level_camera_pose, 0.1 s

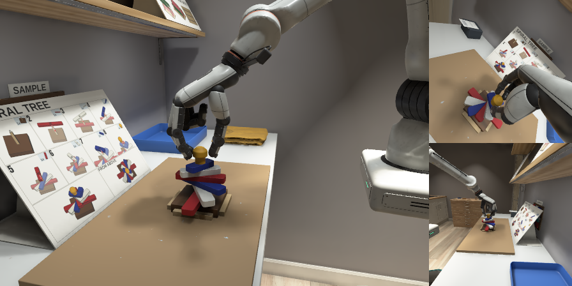R -33 196 631, 1 100 0, -100 1 -7, 34, tips 24 37 177, 33 94 178, 4 90 178, -14 58 88, -31 57 80. Base. Camera 354, 0 28 96, 100 0 0
R492549408501600500400501493034t500500500i500500500m500500500r500500500l500500500 B500500500

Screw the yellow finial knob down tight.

R492549408501600500400501493037t498500500i500502500m505505500r500498505l501498504
